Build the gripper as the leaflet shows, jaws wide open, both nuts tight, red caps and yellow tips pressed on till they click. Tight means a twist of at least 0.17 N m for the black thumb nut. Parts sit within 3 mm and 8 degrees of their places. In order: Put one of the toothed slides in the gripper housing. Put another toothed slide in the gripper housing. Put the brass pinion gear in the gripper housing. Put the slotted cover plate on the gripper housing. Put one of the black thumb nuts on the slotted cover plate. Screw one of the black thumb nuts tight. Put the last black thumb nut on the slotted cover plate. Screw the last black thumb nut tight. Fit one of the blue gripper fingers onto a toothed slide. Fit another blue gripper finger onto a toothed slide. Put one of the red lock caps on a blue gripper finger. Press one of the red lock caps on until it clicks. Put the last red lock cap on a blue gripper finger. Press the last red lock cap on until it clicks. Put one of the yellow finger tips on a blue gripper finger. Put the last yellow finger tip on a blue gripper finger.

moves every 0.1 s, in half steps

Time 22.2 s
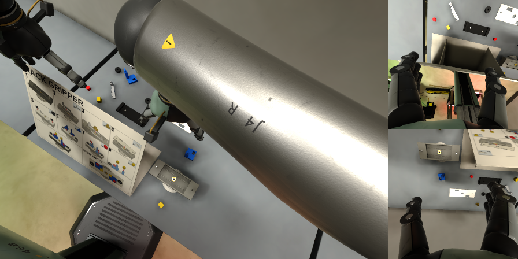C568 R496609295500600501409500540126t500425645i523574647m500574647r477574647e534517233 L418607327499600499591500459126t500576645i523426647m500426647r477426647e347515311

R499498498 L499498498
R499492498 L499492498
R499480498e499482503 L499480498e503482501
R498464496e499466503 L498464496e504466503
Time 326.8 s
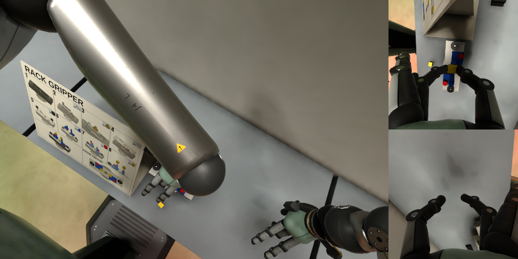C568 R576642237500600500427500432030t500475645i523603629m500523647r477603629e578550168 L493642269475596508551506586011t500513644i523413641m500484646r477419644e459532301

L497506500
L497506500
L496506498
L496506498
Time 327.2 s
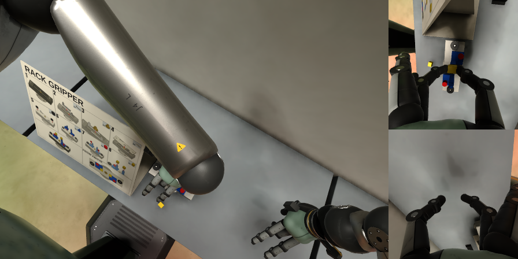C568 R576642237500600500427500432030t500475645i523603629m500523647r477603629e578550168 L493643269475597508551506586011t500513644i523413641m500484646r477419644e460533301

L497508500
hold
hold
L496502498
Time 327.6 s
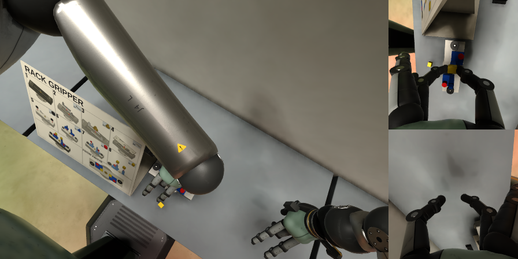C568 R576642237500600500427500432030t500475645i523603629m500523647r477603629e578550168 L493644270475597508551506586011t500513644i523413641m500484646r477419644e460534301

hold
hold
L496506498
L496512498
L497514500
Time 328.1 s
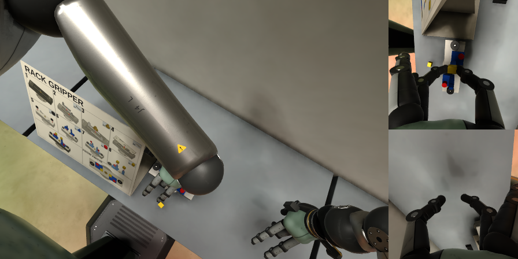C568 R576642237500600500427500432030t500475645i523603629m500523647r477603629e578550168 L493644269475597508551506586011t500513644i523413641m500484646r477419644e460534301

L497516500
L496516498
hold
L494512499
hold
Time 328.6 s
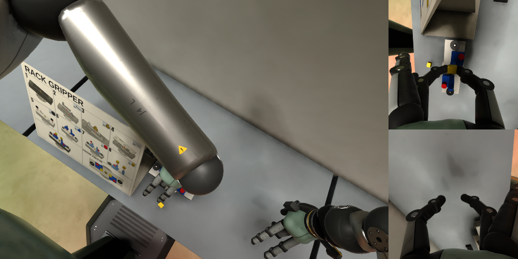C568 R576642237500600500427500432030t500475645i523603629m500523647r477603629e578550168 L493646269475597508551506586011t500513644i523413641m500484646r477419644e461535301

L496510498t500477488m500537479
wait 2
L496504498
L494498499
R497498500 L496496501
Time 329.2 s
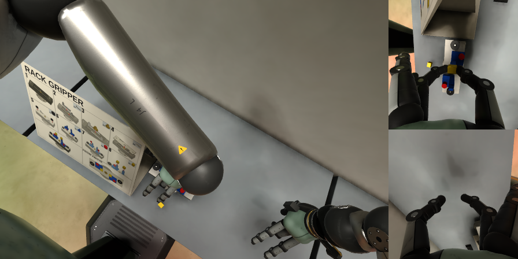C568 R576642237500600500427500432030t500475645i523603629m500523647r477603629e578550168 L493645269475597508551506586011t500513644i523413641m500484646r477419644e460535301

L496494501
L494494499
hold
hold
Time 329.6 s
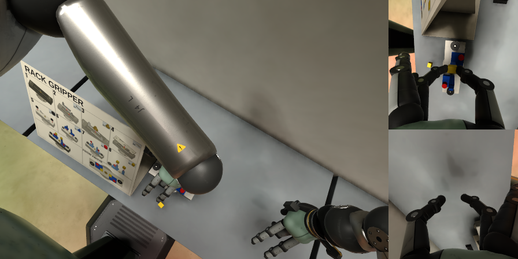C568 R576642237500600500427500432030t500475645i523603629m500523647r477603629e578550168 L492645270475597508551506586011t500513644i523413641m500484646r477419644e460534301

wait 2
L497496500t500488495m500521491
L497494500t500501500m500501500
Lm500499500
hold
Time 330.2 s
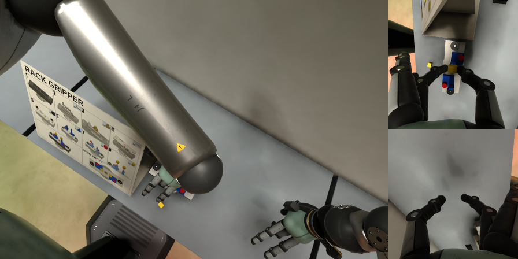C568 R576642237500600500427500432030t500475645i523603629m500523647r477603629e578550168 L492644270475597508551506586015t500516645i523413641m500482647r477419644e460534301

Lt500500499m500500499
Lm500500499
Lt500503499m500497499
Lm500497500
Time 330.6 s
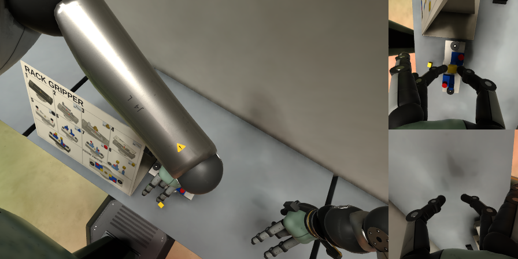C568 R576642237500600500427500432030t500475645i523603629m500523647r477603629e578550168 L492644270475597508551506586018t500517644i523413641m500481646r477419644e460534301

Lm500498500
L496496498502498499500t500504501i500493495m500498501r500490494
L495480494503490498500t500508501i500492494m500495500r500485490
L494466485504478495500t500511501i500491494m500492500r500485490
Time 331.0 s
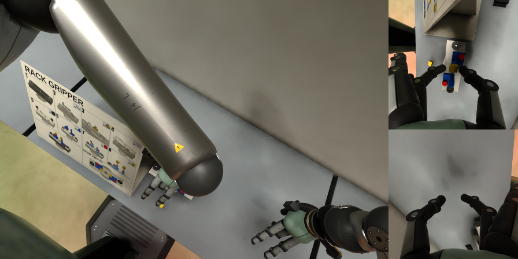C568 R576642237500600500427500432030t500475645i523603629m500523647r477603629e578550168 L492642269476597508546504589028t500522644i523407637m500477646r477408638e459533301

L489472468508454487500i500491493r500489492
L483488453510428480500i500492494r500493494e490506517
L481500444508416477500t500503500r500496496e493498508
L482504441506412478500r500497497e500506503
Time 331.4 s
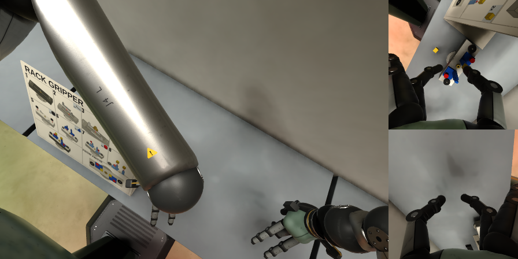C568 R576642237500600500427500432030t500475645i523603629m500523647r477603629e578550168 L490639260485599506503495600040t500529645i523399631m500471646r477401633e457532304

L481508440503410480500i500498498e503528508
L480516443500412480500e506540508
L482546451497420482500e513556501
L485574459497432485500e517576500
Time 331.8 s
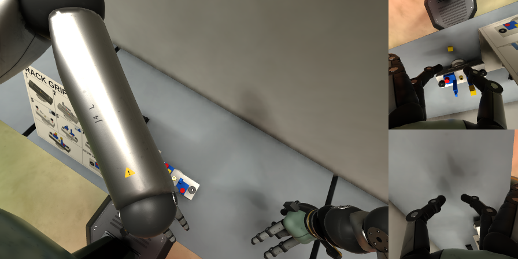C568 R576642237500600500427500432030t500475645i523603629m500523647r477603629e578550168 L487645248497600502442497581041t500530645i523399631m500471646r477401632e459540305

L489590475497458492500i500497497e516590495
Re501502502 L495592489498484497500e512580496
L496574498r500496496
L496548501
